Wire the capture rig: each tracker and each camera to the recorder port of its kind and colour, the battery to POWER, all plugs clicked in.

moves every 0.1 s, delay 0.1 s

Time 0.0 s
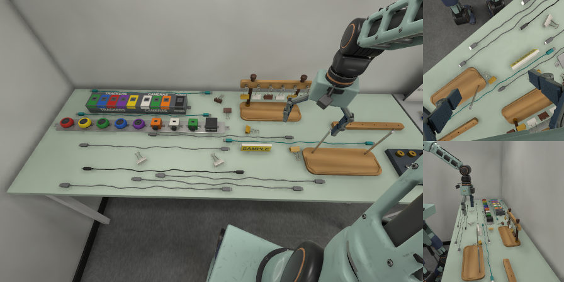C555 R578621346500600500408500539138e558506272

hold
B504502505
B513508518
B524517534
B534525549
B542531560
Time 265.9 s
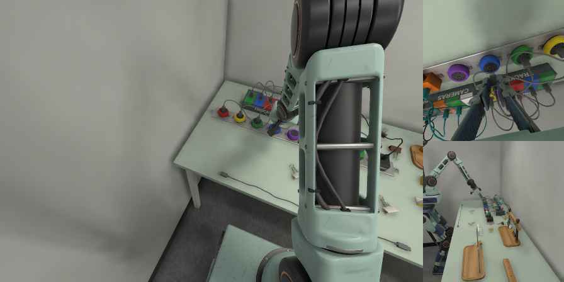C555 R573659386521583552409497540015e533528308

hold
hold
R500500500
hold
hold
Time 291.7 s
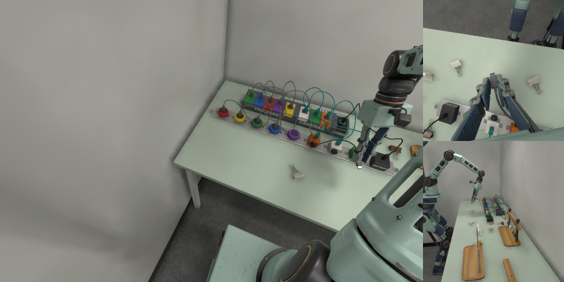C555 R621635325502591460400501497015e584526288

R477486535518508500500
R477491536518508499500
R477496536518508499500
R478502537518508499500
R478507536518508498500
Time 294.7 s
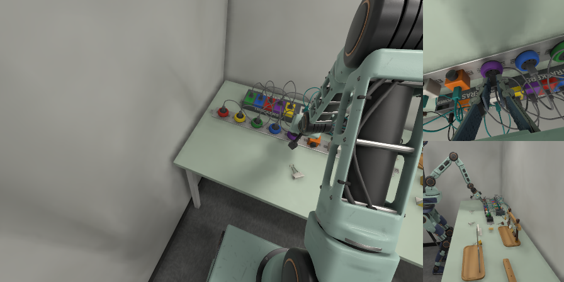C555 R593665377524581553409500542015e554529308

R500504498
hold
hold
R500506498
R499509497
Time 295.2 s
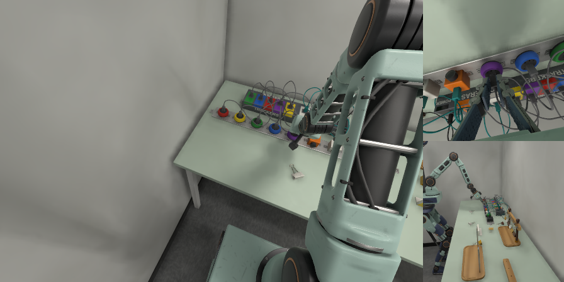C555 R593665377523581554409499541015e555529307

R499513496497501501500
R499517495495501501500
R499518494494500501500
R499519493494500502500
R499515494495500502500
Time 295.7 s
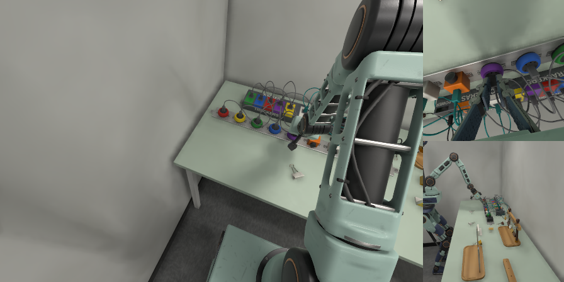C555 R594667377524581553409500541015e555531310

R499511495497500501500
R499507497498500501500
R500504498498500501500
R500503498
R500503498499500500500
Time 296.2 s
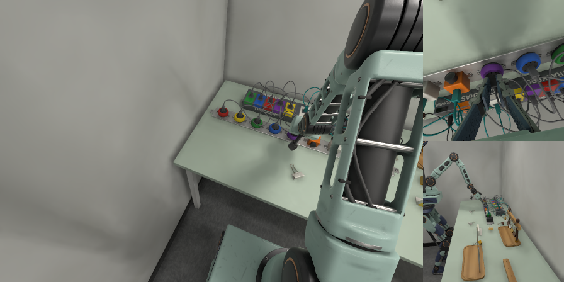C555 R593667377523581553409499541015e555530308

hold
hold
R500501499
R500500499500500500515
hold
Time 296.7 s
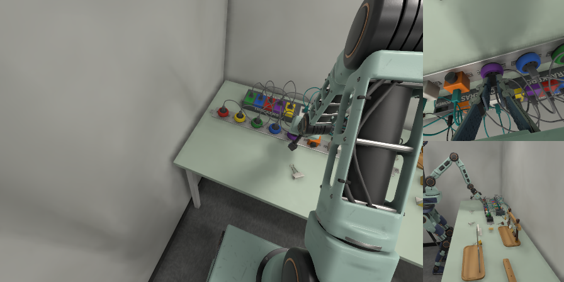C555 R593667376523581553409499541015e555530308

hold
hold
R500499501
R499497500
R498494497
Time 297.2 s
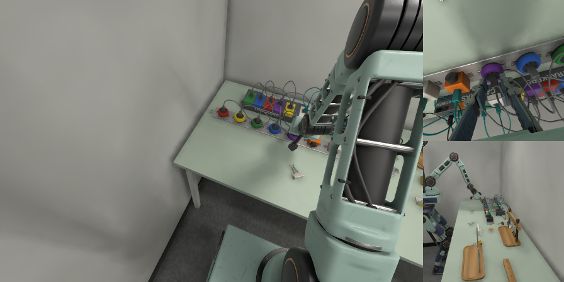C555 R593667376523581553409499541030e555530308

R497488493
R496481489
R494474486
R493468485500500500506
R493465483
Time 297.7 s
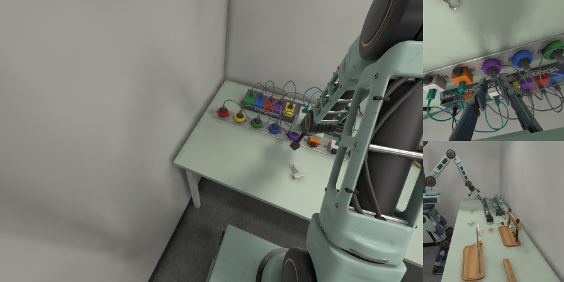C555 R591658372523581554409499541030e553523301

R492465480499500500530
R491465478
R490466478500500500528
R490467478
R491470480
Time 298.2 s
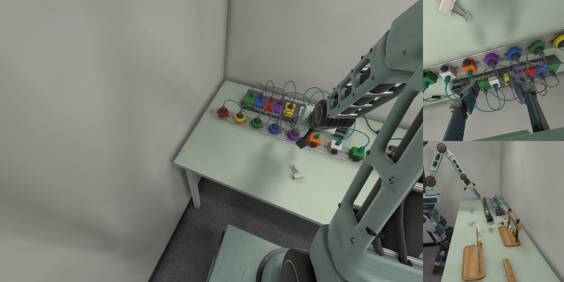C555 R586637360524581554409499541070e548509281

R494478486
R497488492
R498495497
hold
hold
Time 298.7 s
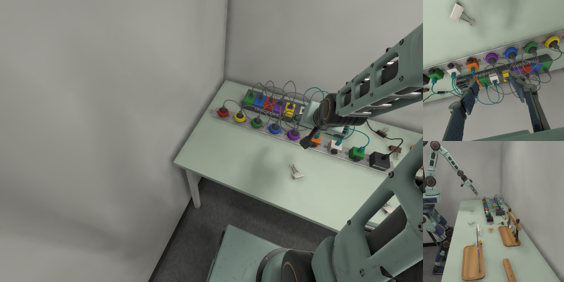C555 R583629354523581554409499541070e544503267

hold
hold
hold
hold
hold
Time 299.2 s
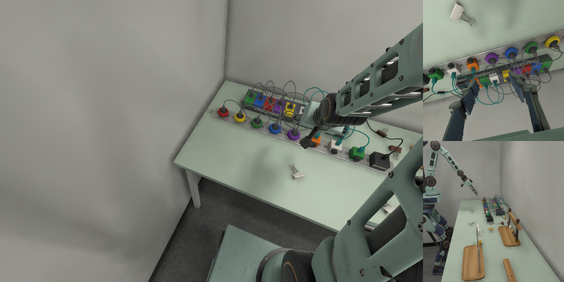C555 R583629354523581554409499541070e544503267

hold
hold
hold
hold
hold
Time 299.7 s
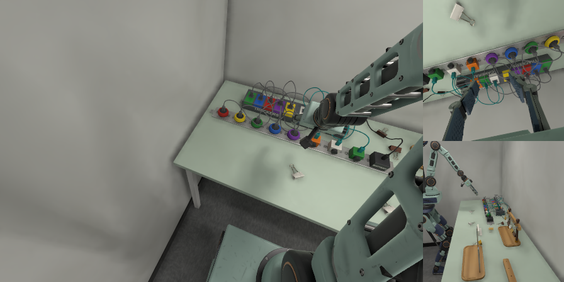C555 R583629354523581554409499541070e544503267

done
